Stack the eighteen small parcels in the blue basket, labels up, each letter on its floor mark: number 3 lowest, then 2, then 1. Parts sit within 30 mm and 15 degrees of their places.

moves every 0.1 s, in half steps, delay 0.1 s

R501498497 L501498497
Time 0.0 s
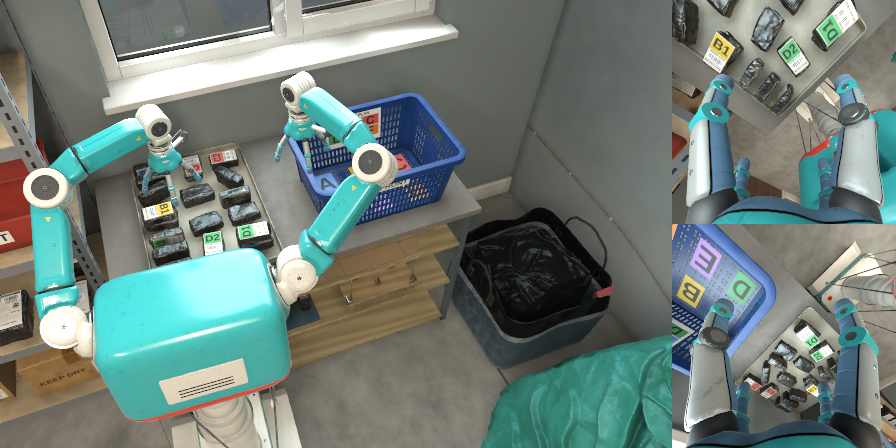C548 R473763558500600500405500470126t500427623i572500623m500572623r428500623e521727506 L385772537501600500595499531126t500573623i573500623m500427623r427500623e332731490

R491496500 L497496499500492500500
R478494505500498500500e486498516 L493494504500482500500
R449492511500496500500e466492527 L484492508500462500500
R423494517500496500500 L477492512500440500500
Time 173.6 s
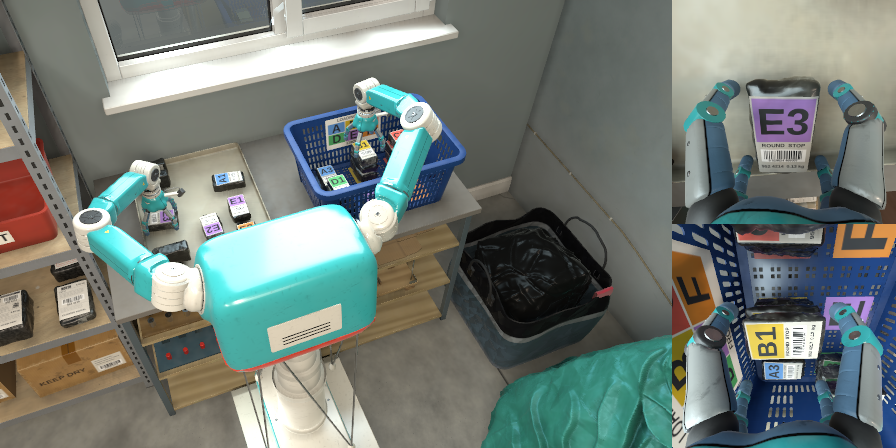C548 R521820636498600499459499409122t500432623i568500623m500568623r433500623e558751575 L352851576500600500586500449118t500566623i566500623m500434623r434500623e336784506

Lt500488500i488500500m500512500r512500500
Lm500512500r512500500
Lt500491500i489500500m500511500r511500500
Lt500500501i499500500m500501500r501500500
L501494497t500500501i491500501m500509501r509500501
L501484497t500493502i482500501m500518501r518500501
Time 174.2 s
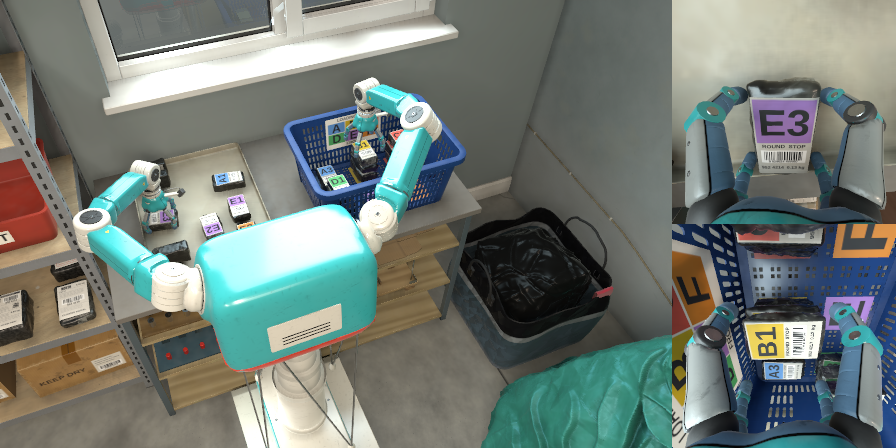C548 R521820636498600499459499409122t500432623i568500623m500568623r433500623e558751575 L352851576500600500586500449101t500557624i557500623m500443623r443500623e336784506

L502470499502498499500t500488501i477500500m500523500r523500500
L515452503502488499500
L532440506500474500500i480500499e509468513
Re497494499 L557438511499456503500e518464522
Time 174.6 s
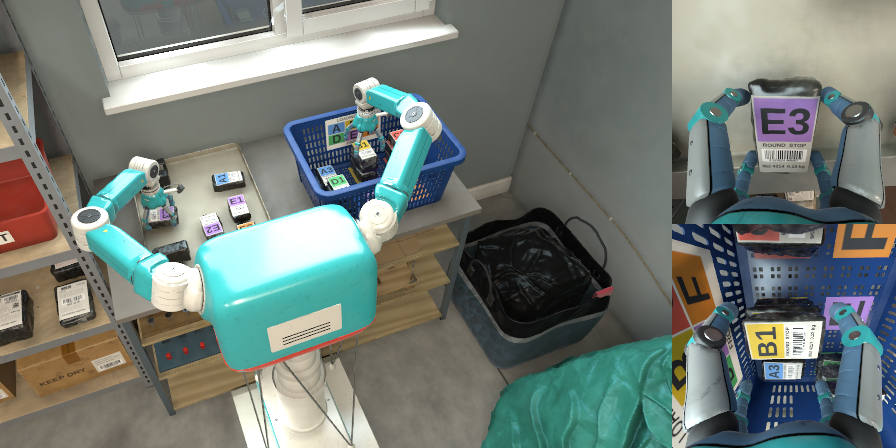C548 R521820636498600499459499409122t500432623i568500623m500568623r433500623e558751575 L354844577501600500589499455098t500557624i554500624m500445624r444500623e337780507

L582444514500438500500r522501499e527470531
L598452519500424500500i481501499r522501499
L603462521500416500500
L607468523500414500500
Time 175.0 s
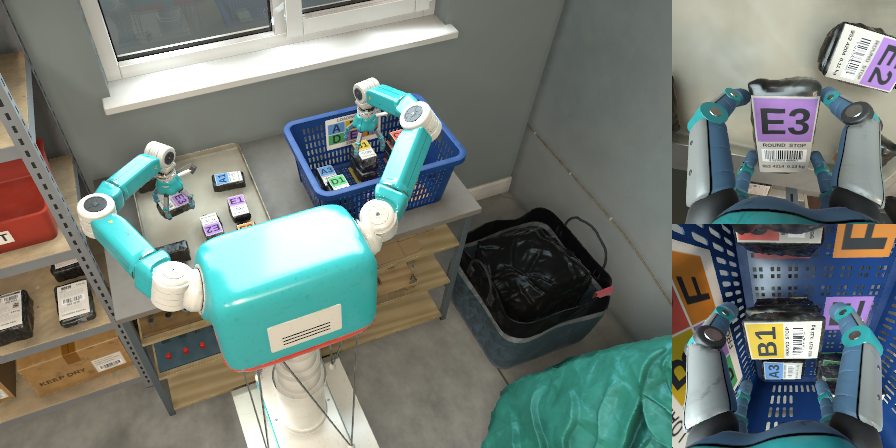C548 R521820636498600499459499409122t500432623i568500623m500568623r433500623e557750575 L372834580500600500600500502098t500557624i554500624m500445624r444500623e345774515

L609476522500412500500i481501499r522501499
L609484522500412500500i481501499m499521499r522501499
L606488521502414499500i481501499m499521499r522501499
L598496519502420499500i481502499m499521499r522502499
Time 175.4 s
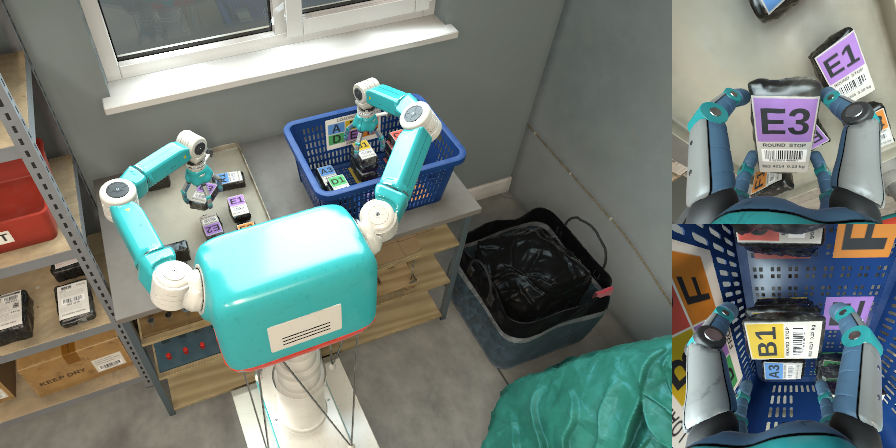C548 R521820636498600499459499409122t500432623i568500623m500568623r433500623e557750575 L396830586500600500578500562098t500557624i554500624m500445623r444500623e359772525

L587502516500430500500i481502499m499521499r522502499
L563502512500448500500i481502499m499521499r522502499
L539502506502468499500i481502499m499521499r522502499
L519500501502484499500i481502499m499521499r522502499
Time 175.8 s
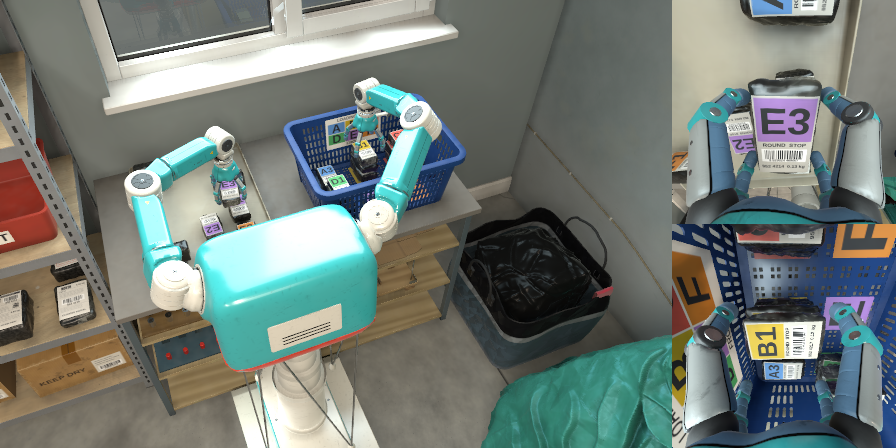C548 R521820636498600499459499409122t500432623i568500623m500568623r433500623e557750575 L412830589500600500542500591098t500557624i554500624m500445623r444500623e370772531

Li481502499m499521499r522502499
Li481502499m499521499r522502499
Li481503499m499521499r522503499
L500498500i481503499m499521499r522503499
L500510500i481503499m499521499r522503499
